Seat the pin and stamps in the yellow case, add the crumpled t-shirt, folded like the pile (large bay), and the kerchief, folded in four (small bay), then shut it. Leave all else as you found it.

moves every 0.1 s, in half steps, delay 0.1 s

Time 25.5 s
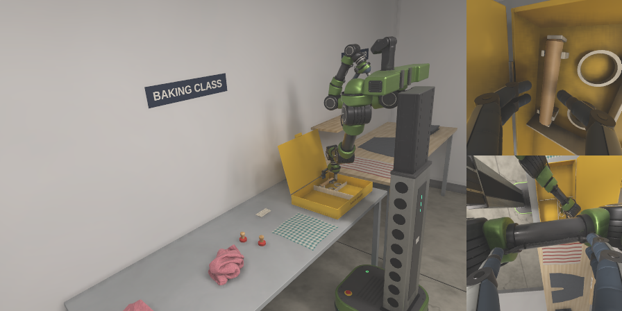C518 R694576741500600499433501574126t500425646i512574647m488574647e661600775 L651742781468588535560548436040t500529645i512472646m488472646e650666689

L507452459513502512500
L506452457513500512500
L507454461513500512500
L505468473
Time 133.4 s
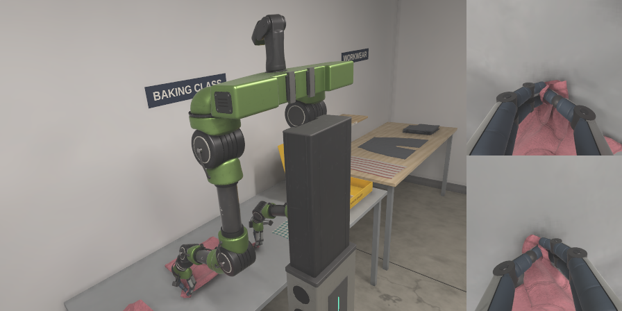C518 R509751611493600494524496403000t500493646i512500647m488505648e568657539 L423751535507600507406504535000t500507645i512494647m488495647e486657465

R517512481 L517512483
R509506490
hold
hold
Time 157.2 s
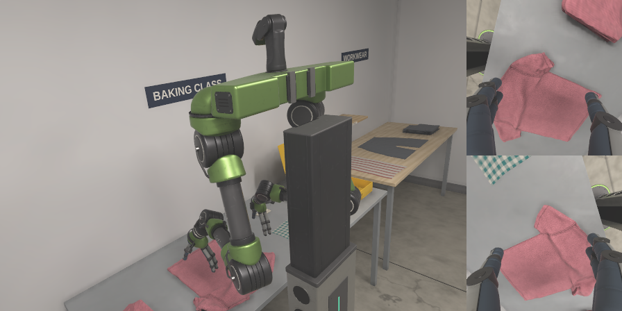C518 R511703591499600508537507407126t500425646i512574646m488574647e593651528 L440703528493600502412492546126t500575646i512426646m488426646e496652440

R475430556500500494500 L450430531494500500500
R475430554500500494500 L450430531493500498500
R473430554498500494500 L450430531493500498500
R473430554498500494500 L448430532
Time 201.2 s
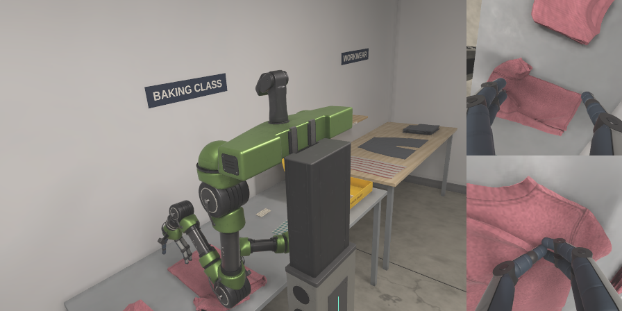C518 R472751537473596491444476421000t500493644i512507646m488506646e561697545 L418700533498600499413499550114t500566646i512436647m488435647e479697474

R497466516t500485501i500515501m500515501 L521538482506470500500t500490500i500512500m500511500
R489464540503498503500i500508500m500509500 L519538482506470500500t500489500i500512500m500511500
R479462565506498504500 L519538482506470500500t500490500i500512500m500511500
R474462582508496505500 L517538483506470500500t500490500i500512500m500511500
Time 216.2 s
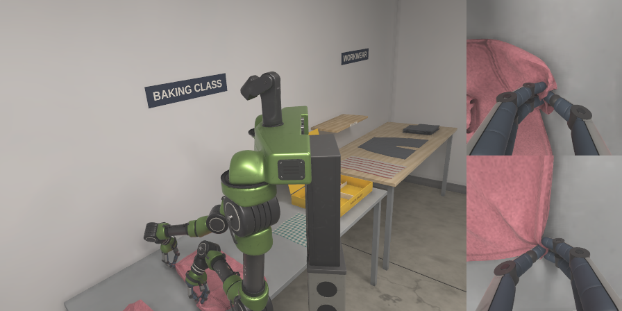C518 R396750587500600500429500430000t500494646i512504647m488505647e467676559 L438749521500600500406500465000t500503646i512495647m488495647e496696451

hold
hold
hold
R507492502503500501500 L508486504506500498500
R511486507503500503500 L513472506511500496500
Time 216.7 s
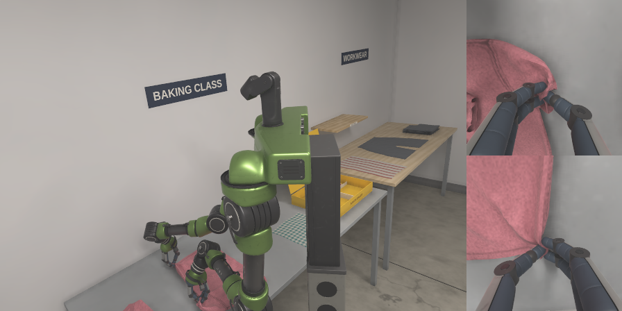C518 R396750587500600500429500430000t500494646i512504647m488505647e467676559 L438748521500600501406501465000t500503646i512495647m488495647e496696451

R516480509506500504500 L518462508515500495500
R519480510506500504500 L519460510515500495500
R519480512506500504500 L523460515514500493500
R520484514503500503500 L524462519514500493500
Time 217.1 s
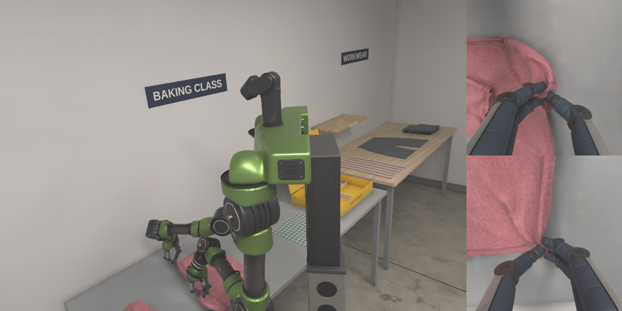C518 R399747589497600503429500430000t500494646i512504647m488505647e472680558 L441742524504599510406507465000t500503646i512495647m488496647e497696449

R521486516 L525464521514500493500
R523488517503500501500 L525466523514498493500
R523490517 L528472524514498493500
R523494517 L531476527514500493500
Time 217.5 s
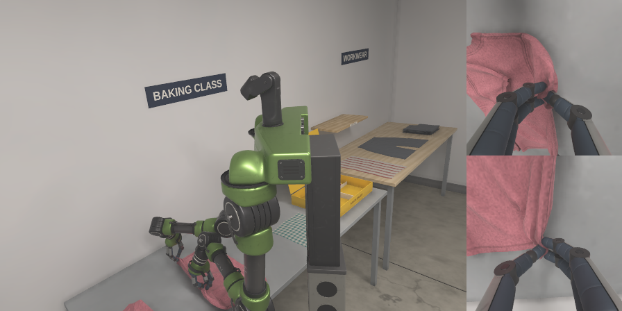C518 R403745592496600504429501430000t500494646i512504648m488505647e476683559 L445736528508598518407514465000t500503646i512495647m488496647e497697449

R523496517 L531478527514502493500
R521498518 L531480527514502493500
R523502517 L531484527514502493500
R521504516 L531490527514502493500
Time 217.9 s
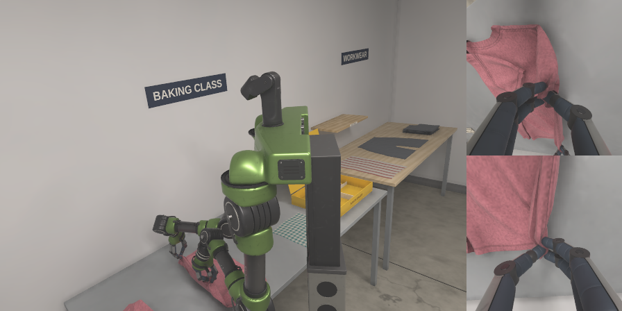C518 R406745595496600505429501430000t500494646i512504648m488505647e479684559 L451733533512596526408521468000t500503646i512495647m488496647e497697449

R521506516 L531492527514500493500
R520506514498500501500 L530494525514500493500
R520510514497500499500 L527496522514500493500
R517512513497500497500 L524498519512500493500
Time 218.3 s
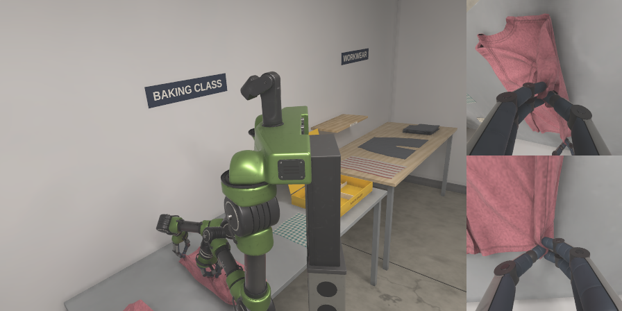C518 R410746598496600504429500430000t500494646i512504648m488505647e482686560 L456731538516593534409527470000t500503646i512495647m488496647e498697448

R515514512497500497500 L521500516511500494500
R512512510497500497500 L519500517509500497500
R512514509497500497500 L516502514509500497500
R512514509 L515504512508500497500
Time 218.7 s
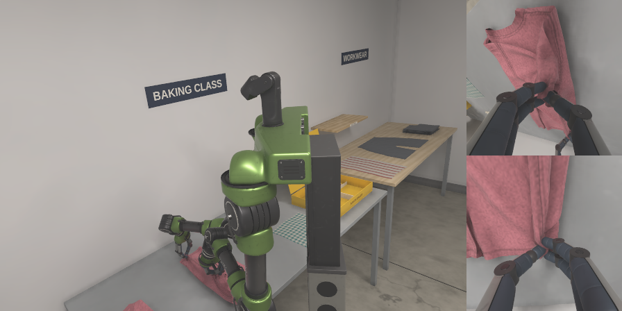C518 R412749600499600502429500430000t500494646i512504647m488505647e482686561 L459732542519590540409532472000t500503646i512495647m488496646e498697448

R511516507497500499500 L512504509507502495500
R508514505497500499500 L512504509
hold
L505500502502500499500
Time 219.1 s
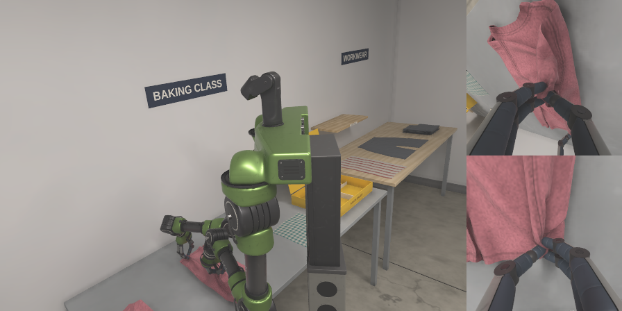C518 R413751602500600500429500430000t500494646i512504647m488505647e482685562 L461733543521588542410534474000t500503646i512495647m488496646e499697447

R502500499
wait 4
R504498499i500480489m500482490
R507498502t500516491i500488493m500490494
R508498504t500498497i500505498m500504498
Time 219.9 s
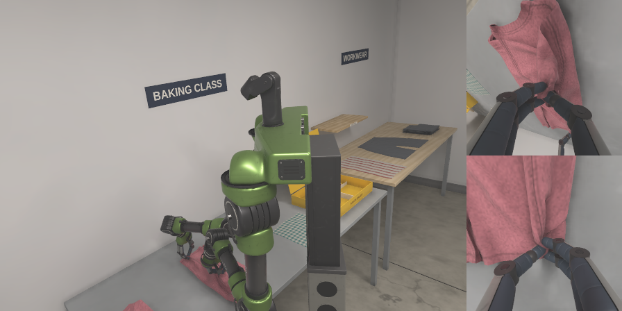C518 R413752602500600500429500430000t500494646i512504647m488506647e482685562 L461732544521588542410534474000t500503646i512495647m488496646e499697447

R508498504t500486500i500515500m500514500
R506498504t500483501i500517500m500515501
R508500504t500485501m500513501
R508500504t500494500i500506500m500506500
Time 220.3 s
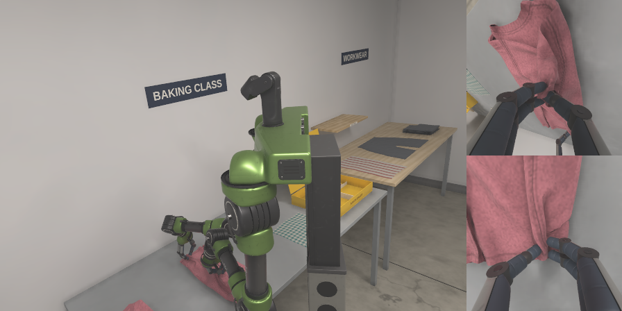C518 R414752603500600500429500430020t500481646i512518647m488518647e483686562 L461732544521588542410534474000t500503646i512495647m488496646e499697447

R508498504m500502500
R506498504
R508498504
R511498507
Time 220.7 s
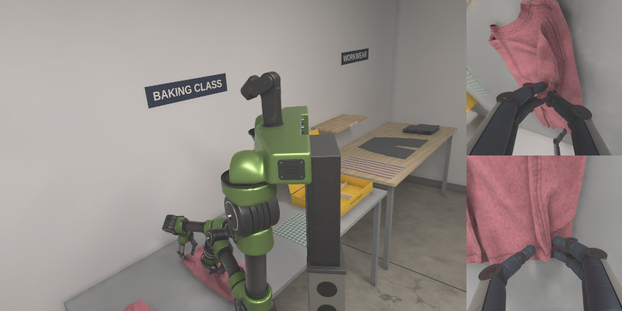C518 R415752604500600500429500430027t500477645i512521647m488522647e484686563 L461732544521588542410534474000t500503646i512495647m488496646e499697447

R517498511m500499500
R520498514
R521500516
R521498516
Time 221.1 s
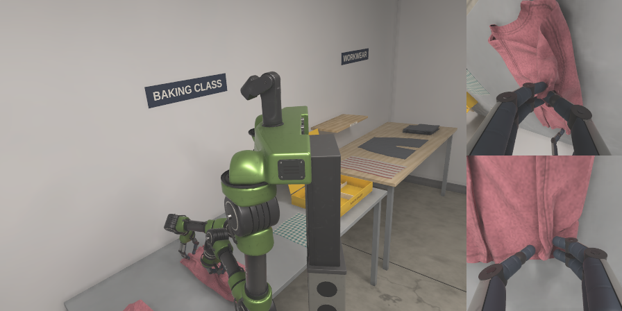C518 R417752605500600500429500430027t500477645i512521647m488521647e485687563 L461732544521588542410534474000t500503646i512495647m488496646e499697447

R519498517
R521498516
R521500516
R521498516
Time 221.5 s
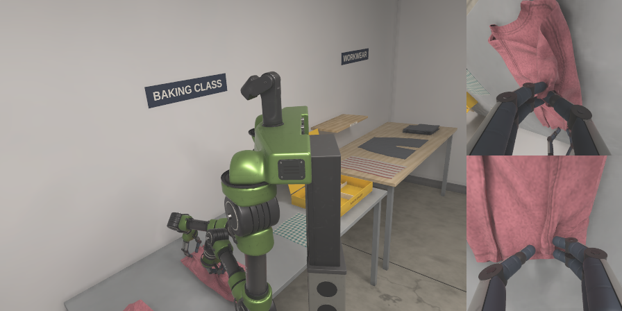C518 R421752609500600500429500430027t500477645i512521647m488521647e488688563 L461732544521588542410534474000t500503646i512495647m488496646e499697447

R521498516
R521498516
R521498516
hold
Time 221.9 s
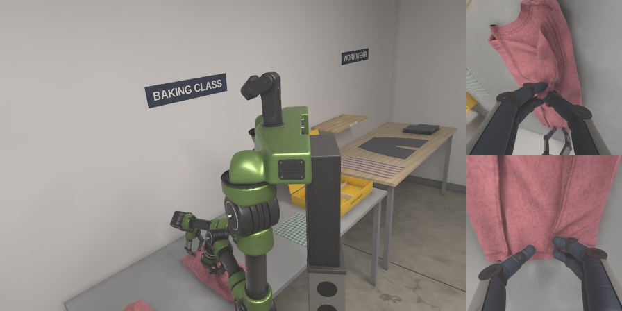C518 R424752612500600500429500430027t500477645i512521647m488521647e491689564 L461732544521588542410534474000t500503646i512495647m488496646e499697447

R508498504
hold
hold
R502488499503500501500
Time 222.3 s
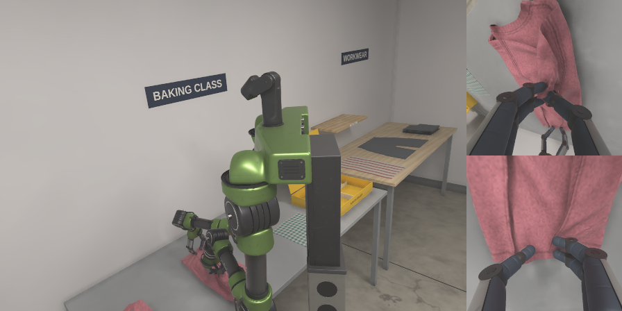C518 R426752613500600500429500430027t500477645i512521647m488521647e491689564 L461732544521588542410534474000t500503646i512495647m488496646e499697447

R504476499
R504466499503500503500
R507462502503498503500
R525460506504490505500
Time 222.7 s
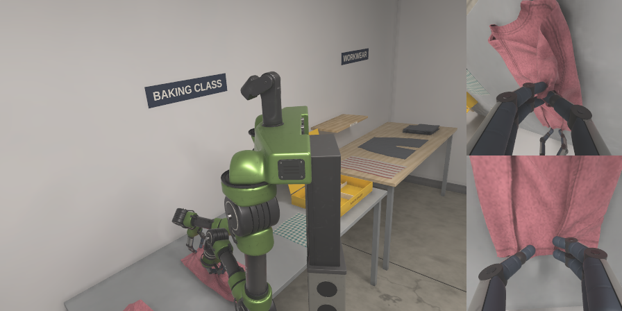C518 R426748613498600501429500430027t500477645i512521647m488521647e492690564 L461732544521588542410534474000t500503646i512495647m488496646e499697447

R546456511505480507500
R564454513503472509500
R569452515504468511500
R571452515504468511500
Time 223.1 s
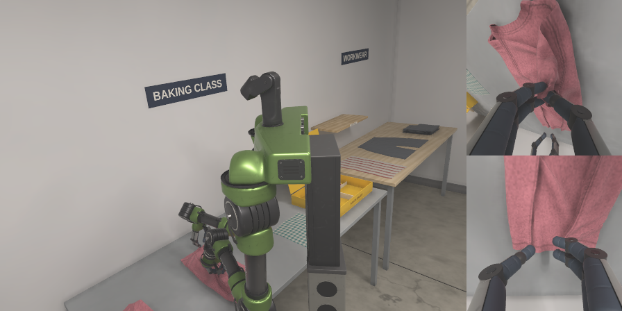C518 R433741616494600503438498422027t500477645i512521647m488521647e500693561 L461732544521588542410535474000t500503646i512495647m488496646e499697447

R569454515503468509500
R567454516503468509500
R569454515505468509500 L502500499
R577456513505466507500 L510504505500498500500
